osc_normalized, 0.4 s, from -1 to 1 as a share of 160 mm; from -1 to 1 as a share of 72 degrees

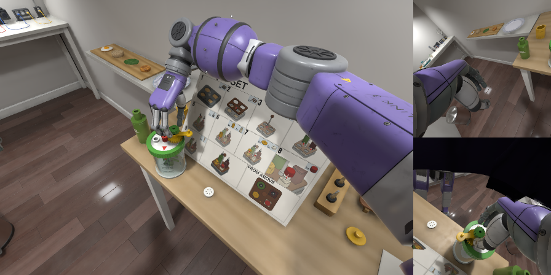R 485 -4 1075, -8 2 -100, -70 71 7, 36, tips 15 21 124, 24 72 125, 7 72 125, -10 40 66. L 392 334 1153, 0 0 -100, -100 -9 0, 28, tips 15 -25 124, 24 -68 125, 6 -68 125, -10 -41 66. Base. Head -12 46. Camera 105 -16 1418, 68 -14 -72, -21 -98 0

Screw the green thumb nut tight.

[-0.002, 0.000, 0.003, -0.001, -0.001, 0.007, 0.26, 0.000, 0.000, 0.000, 0.000, 0.000, 0.000, 0.000, 0.000, 0.000, 0.000, 0.000, 0.000, 0.000, 0.000, 0.000, 0.000, 0.000, 0.000, 0.41, 0.000, 0.000, 0.000, 0.000, 0.000, 0.000, 0.000, 0.000, 0.000, 0.000, 0.000, 0.000, 0.000, 0.000, 0.000, 0.000, 0.000]
